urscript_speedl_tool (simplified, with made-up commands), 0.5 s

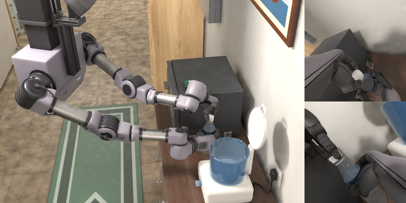R 213 1141 1382, 26 23 94, 96 0 -27, 48, tips 16 13 124, 23 75 125, 5 77 125, -14 78 122, -34 75 109. L 212 1054 1379, 0 100 0, -61 0 -79, 24, tips 15 -25 124, 22 -64 125, 5 -62 125, -12 -43 56, -28 -40 51. Base. Camera 1263, -3 57 82, 100 5 0

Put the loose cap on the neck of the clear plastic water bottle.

right: speedl(in_tool([0.000, 0.000, 0.000, 0.00, 0.00, 0.00]), a=5)
right: rq_move(167)
right: set_thumb([0.000, 0.000, 0.000])
right: set_index([0.000, 0.000, 0.000])
right: set_middle([0.000, 0.000, 0.000])
right: set_ring([0.000, 0.000, 0.000])
right: set_little([-0.002, 0.000, 0.000])
left: speedl(in_tool([0.000, 0.004, 0.001, 0.00, 0.00, 0.00]), a=5)
left: rq_move(232)
left: set_thumb([0.002, 0.002, 0.002])
left: set_index([0.000, 0.001, 0.002])
left: set_middle([0.000, 0.000, 0.001])
left: set_ring([0.000, 0.000, 0.000])
left: set_little([0.000, 0.000, 0.000])
set_base([0.000, 0.000, 0.000])
